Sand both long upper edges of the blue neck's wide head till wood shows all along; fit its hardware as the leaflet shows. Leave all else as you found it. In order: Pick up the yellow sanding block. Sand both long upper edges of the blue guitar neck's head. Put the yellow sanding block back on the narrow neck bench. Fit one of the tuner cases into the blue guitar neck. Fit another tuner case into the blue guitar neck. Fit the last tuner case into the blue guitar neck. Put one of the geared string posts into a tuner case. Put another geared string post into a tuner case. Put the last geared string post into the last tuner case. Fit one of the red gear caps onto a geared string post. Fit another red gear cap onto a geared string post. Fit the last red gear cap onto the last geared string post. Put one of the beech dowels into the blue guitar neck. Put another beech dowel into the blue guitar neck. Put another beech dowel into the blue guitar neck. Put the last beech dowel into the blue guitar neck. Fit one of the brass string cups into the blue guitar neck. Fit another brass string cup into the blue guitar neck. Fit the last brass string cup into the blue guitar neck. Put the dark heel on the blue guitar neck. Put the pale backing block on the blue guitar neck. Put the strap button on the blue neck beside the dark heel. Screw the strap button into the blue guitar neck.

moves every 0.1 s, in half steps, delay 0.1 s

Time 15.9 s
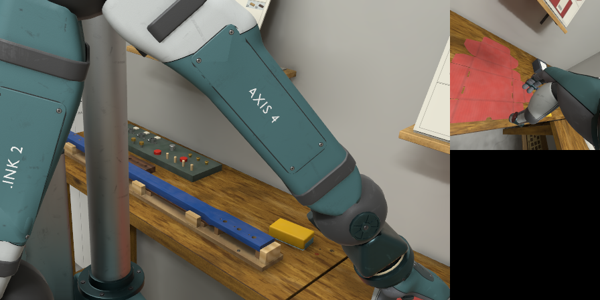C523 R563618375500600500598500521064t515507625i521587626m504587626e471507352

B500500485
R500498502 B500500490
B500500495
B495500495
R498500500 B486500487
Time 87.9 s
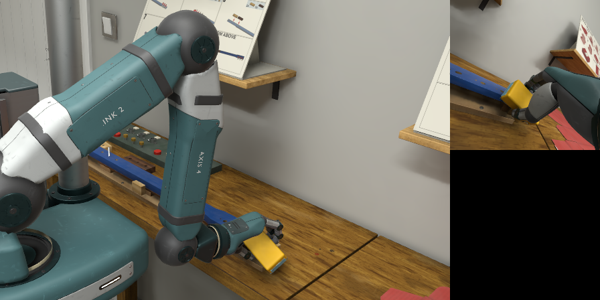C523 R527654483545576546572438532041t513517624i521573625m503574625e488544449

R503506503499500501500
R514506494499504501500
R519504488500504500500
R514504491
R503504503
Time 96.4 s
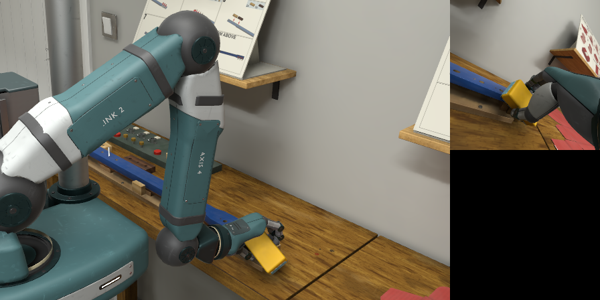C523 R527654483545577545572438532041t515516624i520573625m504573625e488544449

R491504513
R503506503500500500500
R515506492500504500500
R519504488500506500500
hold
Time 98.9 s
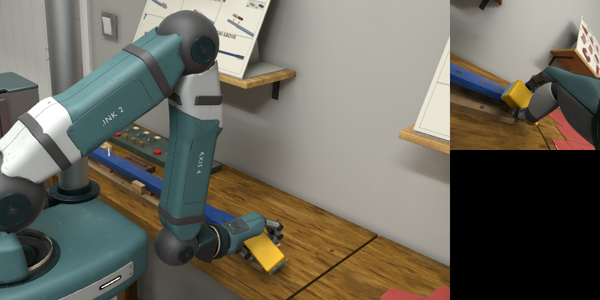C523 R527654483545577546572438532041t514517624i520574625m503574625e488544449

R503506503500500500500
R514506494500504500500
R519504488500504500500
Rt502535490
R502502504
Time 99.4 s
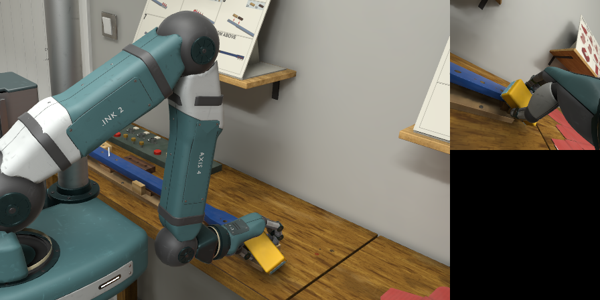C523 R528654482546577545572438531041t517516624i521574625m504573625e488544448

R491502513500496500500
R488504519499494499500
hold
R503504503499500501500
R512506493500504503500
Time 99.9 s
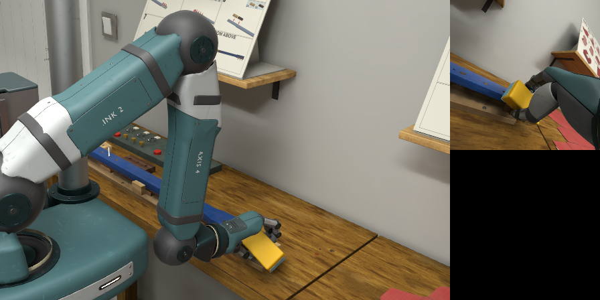C523 R527654483545577545572439533042t514517624i520574625m504574625e488544449

R518504490500506500500
R512504493
R503502503500500500500
R491502513500496500500
R485504519500494500500
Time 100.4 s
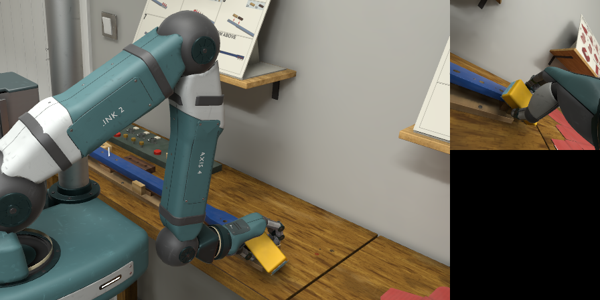C523 R527654483545577545572438532042t514517624i520574625m504574625e488544449

R491506513
R503506503500500500500
R514506494500504500500
R519504488500506500500
hold
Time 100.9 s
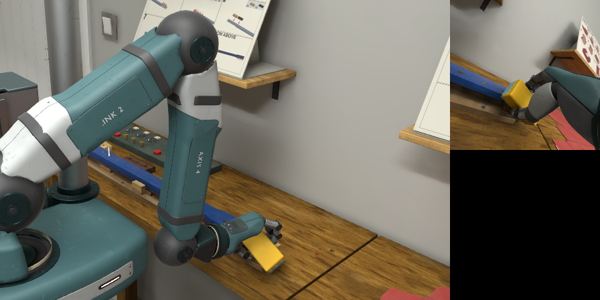C523 R528654482546577545572438531042t516517624i521574625m504574625e488544449

R503502503500500500500
R491502513499496499500
R485504519499494499500
R486506517
R493506513
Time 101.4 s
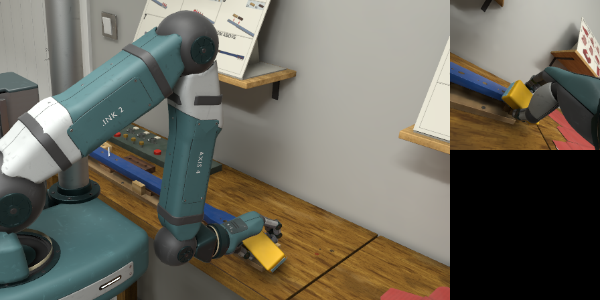C523 R526654483545576546571438533042t512517624i520574625m503575625e487544450

hold
R500506508
hold
R500496508
R502478507499500501500
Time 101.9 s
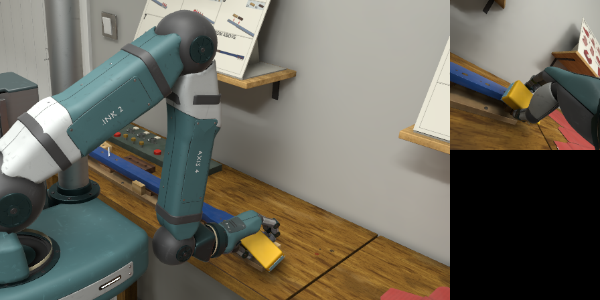C523 R526654484545577546571438533042t513517624i520574625m504574625e487543450

R507468510493500507500
R512470508483498515500
R516476509475498521500
R520482511472496523500
R522484512471496525500
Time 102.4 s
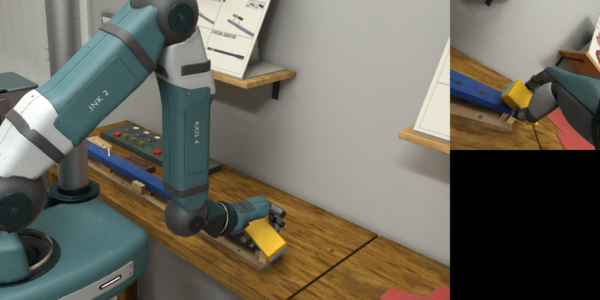C523 R529648486531589532578457544042t515517624i520574625m504574625e478529443

R522484512471496525500
R520486511471494525500
R522488509471494525500
R522488509471494525500
R522488509474494525500
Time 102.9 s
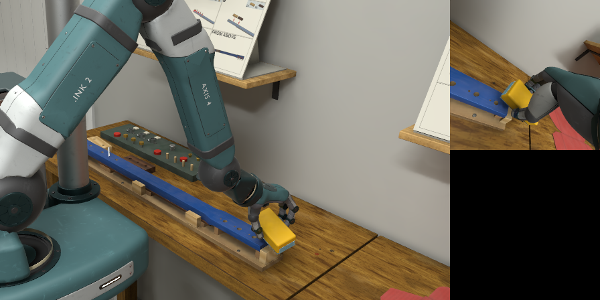C523 R534645488509599509582487556042t516517624i520574625m504574625e471522438

R517490508478494521500
R513492507485496516500
R507496504492498509500
hold
hold
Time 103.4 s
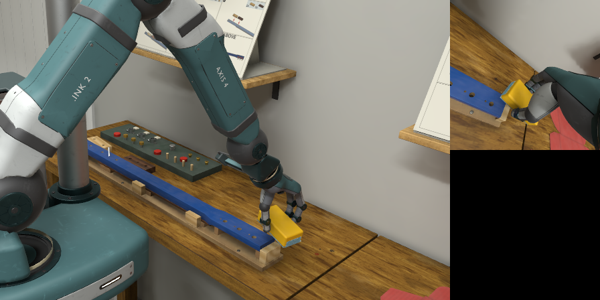C523 R536644489500600500581500558042t516517624i520574625m504574625e471522438

R499498499
hold
R500500500497498503500
R503504503493498507500
R509508505486496515500
R512510508481492520500
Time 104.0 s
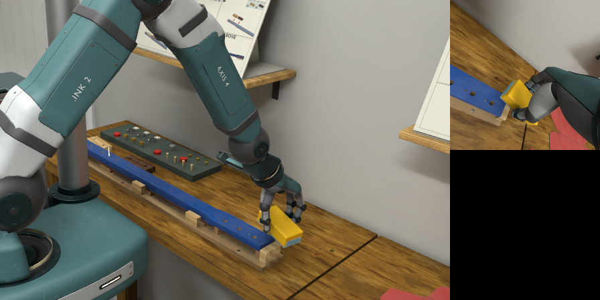C523 R536645489496600497581505559042t516517624i520574625m504574625e472523439

R514510511477490525500
R513512512474490528500t502535490
R514514511475490529500
R514514511475490529500
R513514509475490529500
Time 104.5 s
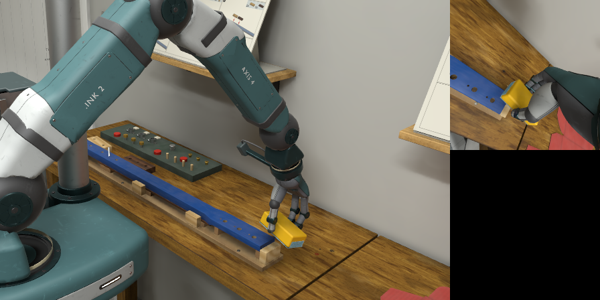C523 R539648491473592472569539561042t515517624i520574625m504574625e480533445

R512516511477490530500
R513516509478488529500
R513516509480490528500
R507516504485492522500
R499520499491496513500
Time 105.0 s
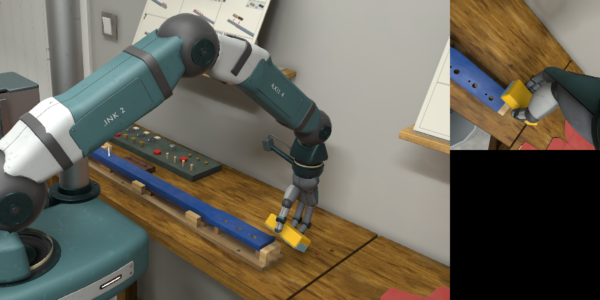C523 R541652493456577454553563557042t515517624i520574625m504574625e490550453

R496516496495498506500
R496508496499500501500
R499502499
hold
hold
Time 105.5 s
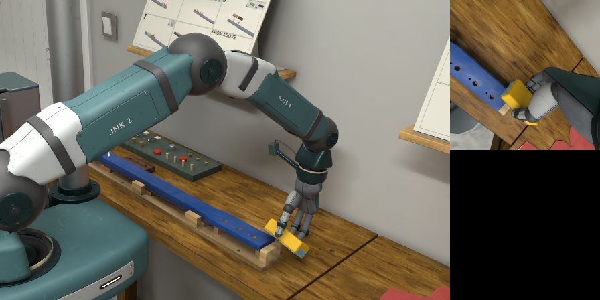C523 R541654492454574451549567556042t515517624i520574625m504574625e491553453

R494500503500498500500
R486504506
R478506509500496500500
R475508512500494500500
R480510506
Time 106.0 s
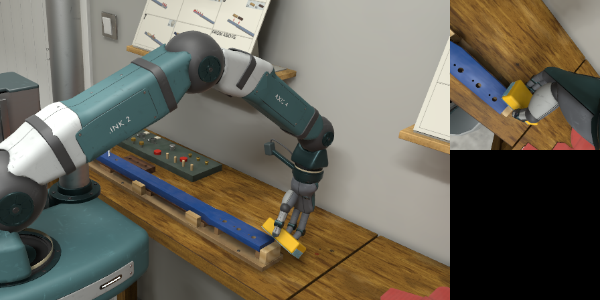C523 R538655494455575451548567557041t511517624i520574625m503575625e489552454

R491510495499500501500
R502508483499504501500
R508508480499506501500
R505506483
R494506495500500500500
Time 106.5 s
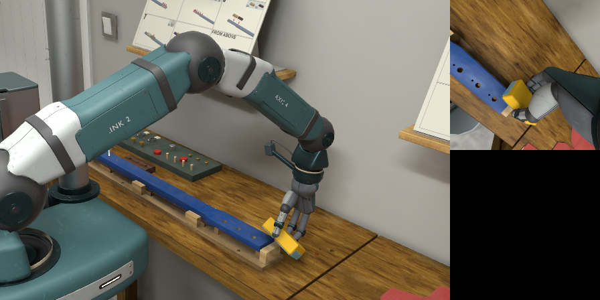C523 R539655493454574451549567556042t514517624i521574625m504574625e490553454

R483506506500496500500
R476506513500494500500
R479506508
R489508495499500501500t510535490m501485495
R500508486499504501500
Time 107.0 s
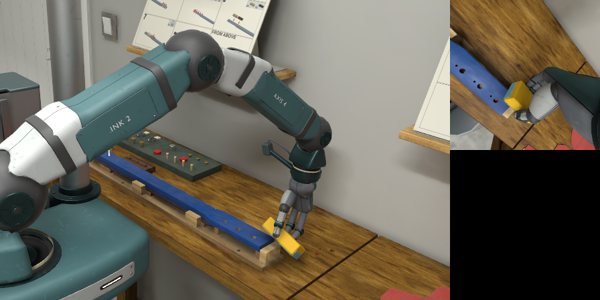C523 R539655494455575451548567557042t512517624i520574625m504575625e489552454

R505508480499504501500
hold
R491508495
R483506506499496501500t502536489m500488496
R476506511499494501500
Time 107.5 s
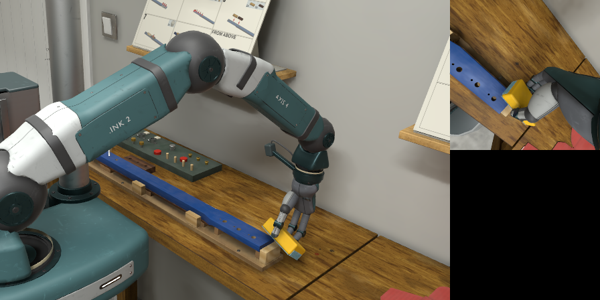C523 R539655493455574451549567557041t515517624i520574625m504574625e490552454

R479508508
R490508496500500500500
R501508484500504500500t509535490m501486496
R506508481499504501500
R502508486
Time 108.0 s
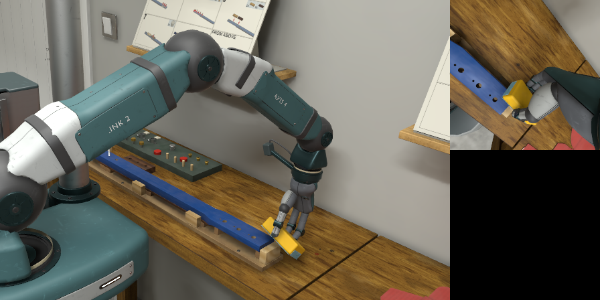C523 R539655493455575451549567556041t516517624i521574625m504574625e490552454

R493506496
R482506505500498500500
R476508511500496500500
hold
R487508496499500501500t505535490i500478494m501487497
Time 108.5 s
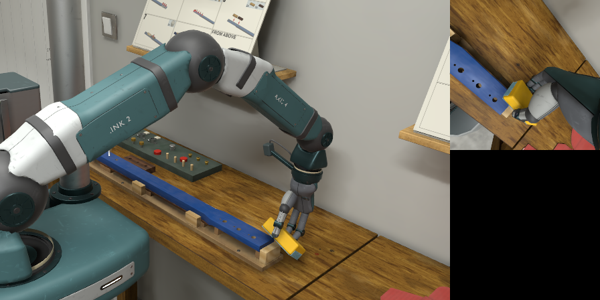C523 R538655494455575451548566557041t512517624i520574625m504574625e489552454

R498508485499502501500
R505508480499504501500
hold
R493508493499500501500
R482508505499496501500t502535490m500488496
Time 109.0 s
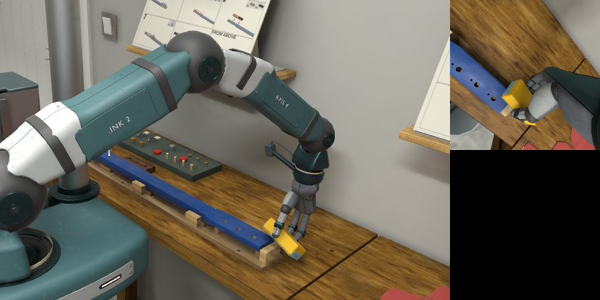C523 R539655493455575451549567556041t514517624i521574625m504574625e490552454

R476508511499494501500
hold
R489508495499500501500
R498508484499504501500
R505506480499506501500
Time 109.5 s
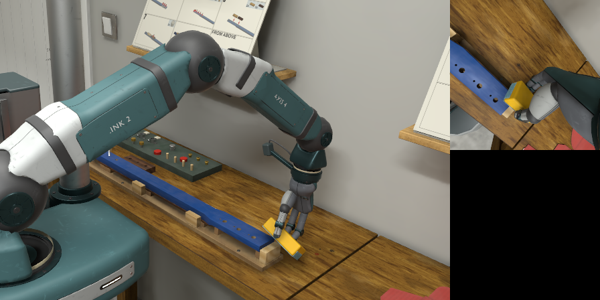C523 R539655494455574451548567556041t511517624i521574625m505575625e490552454

hold
R493508493500500500500
R482506505500496500500
R476508511499494501500t503535490
R479508508
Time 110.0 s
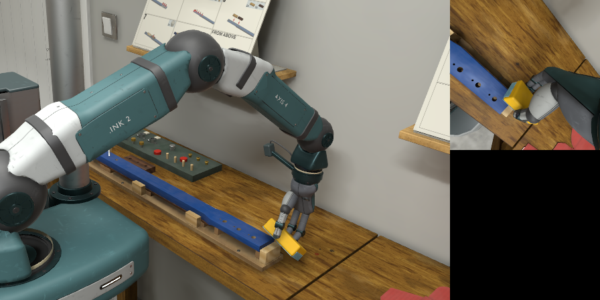C523 R538655494455575450548567557041t507518623i520573625m504576625e490552454

R490508496499500501500t509534490
R501508484499504501500
R505506480
R501508484500502500500
R491508495500500500500t505534490
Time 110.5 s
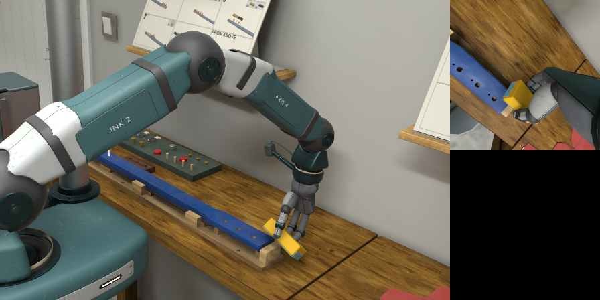C523 R539655493455575451549567556041t513517624i521573625m505575625e490552454

R482506505499498501500
R476508511499496501500
hold
R489506495499500501500
R499508483499502501500
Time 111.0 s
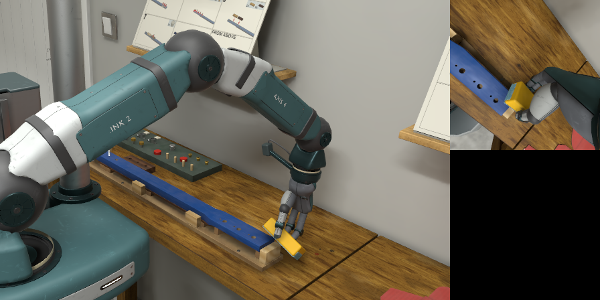C523 R538655494455575451548567557041t507518623i520573625m504576625e489552454

R505508480499504501500
hold
R493506493499500501500
R483506503499496501500
R475508509t504535490
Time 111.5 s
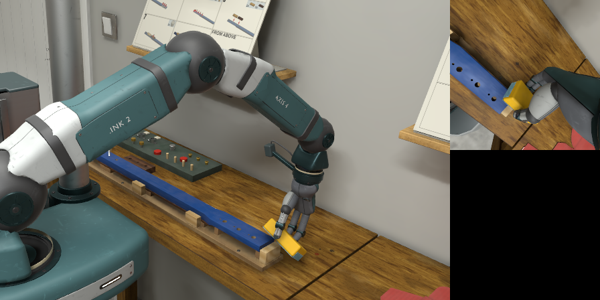C523 R539655493455574451548567557041t509517624i520573625m504575625e490552454

hold
R489508495t510534491
R499508483499502501500
R506508479499504501500
hold
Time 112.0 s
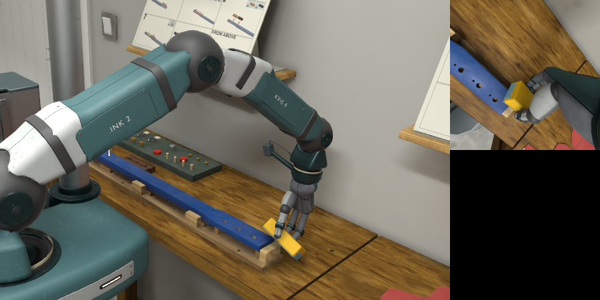C523 R539655493455574451549567556042t510517624i521573625m505575625e490552454

R491508495500500500500t505534490
R482508505500496500500
R475508509499496501500t503535490i500479494
hold
R490506496499500501500t511534491
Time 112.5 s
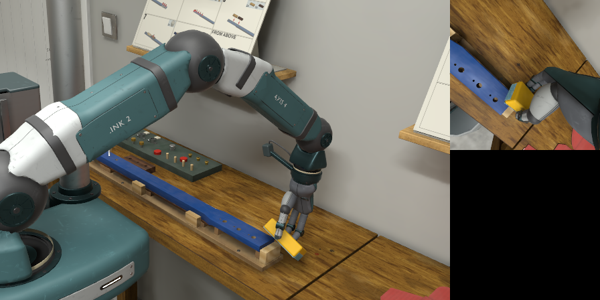C523 R538655494455575451548567557041t503518622i521573625m505576625e489552454

R501506484499502501500
R505506480499504501500
hold
R491506495t505534491
R482506502499498501500
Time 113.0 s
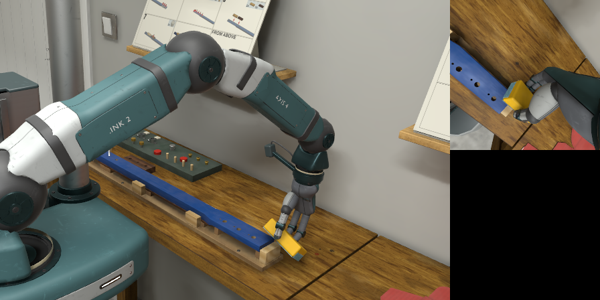C523 R539655493455575451549567556041t510517624i522573625m505575625e490552454

R475508509499494501500
R479508505499496501500
R489506495499500501500t512534491
R501506484499504501500
R506506479499504501500
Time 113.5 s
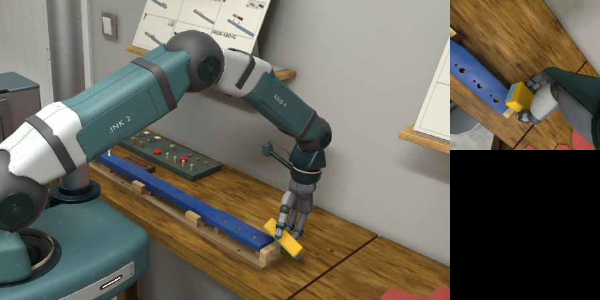C523 R539655494455574451548567557041t507517623i522573625m505576625e490552454

R505506480500504500500t509534491
R502508483
Rt503535490
hold
hold
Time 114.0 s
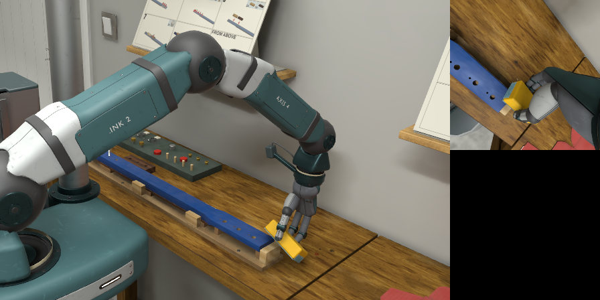C523 R540656492455575452549566556041t509517624i522573625m505575625e490552453

R496492499500500500500
R494480503504502496500t503535490
R485476508511502486500
R473482508516504477500
R465486508520504472500
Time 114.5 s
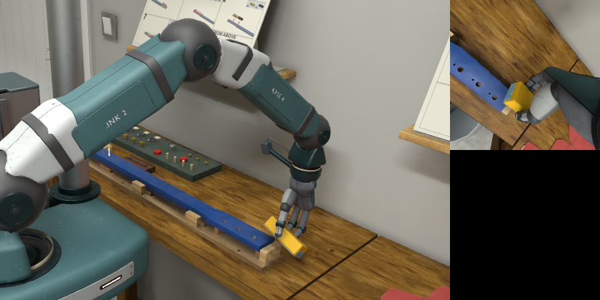C523 R536652493462583459558556560041t505517623i522572625m505576625e486543451

R465486508523504472500
R465488508525504471500
R462488508526506472500
R462490508526504472500
R464490510527504474500
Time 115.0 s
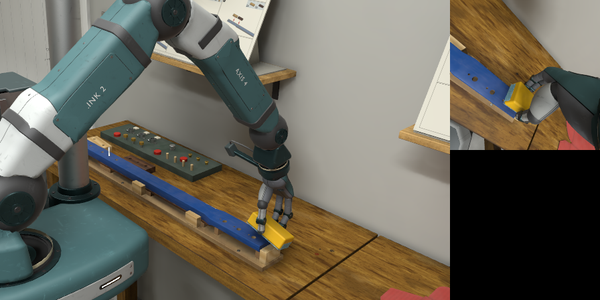C523 R529650496482596478569528566041t505517623i522572625m505576625e474528446

R465492508526504475500
R465492508526504478500t506534491
R470500505522502482500
R480508503515500487500
R490518502508500494500
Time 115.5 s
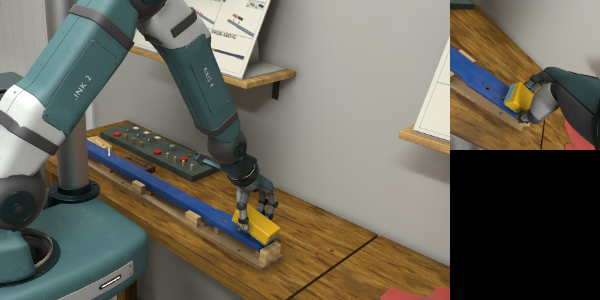C523 R522650498499600498573502568041t505517623i522572625m505576625e468523444

R496522502
R499518501
hold
hold
hold
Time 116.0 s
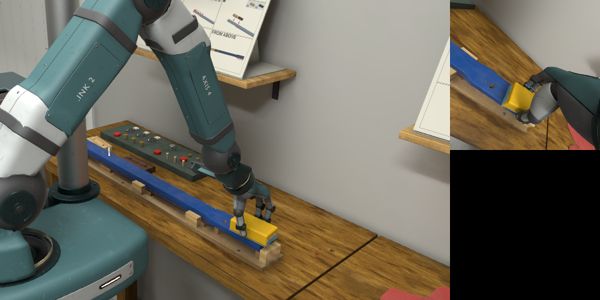C523 R522653498500600500574500568041t504517623i522572625m505575625e470525445

R500500500500500500500
hold
hold
hold
Rt505529493i499484496m500489498
R497502503t502513498i499493498m500495499
